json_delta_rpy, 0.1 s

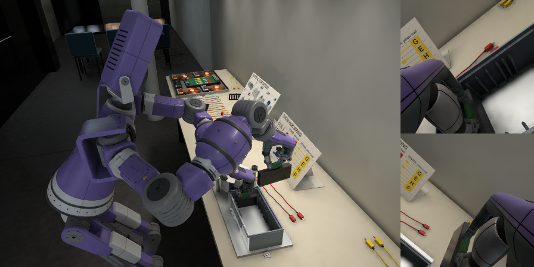R 540 -320 368, 0 0 -100, 99 15 0, 13, tips 14 25 124, 15 60 126, 7 45 62, -10 43 55. L 518 -115 77, 2 0 -100, -100 1 -2, 13, tips 15 -25 124, 15 -61 126, 7 -45 62, -11 -43 56. Base. Camera 212 -970 883, 14 86 -49, 98 -19 -6

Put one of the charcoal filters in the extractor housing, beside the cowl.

{"right": {"grip": 0.00}, "left": {"grip": 0.18, "thumb": {"thumb_x": 0.0, "thumb_y": 2.5, "thumb_z": 0.2}, "index": {"index_x": -0.1, "index_y": -1.9, "index_z": 0.2}}}
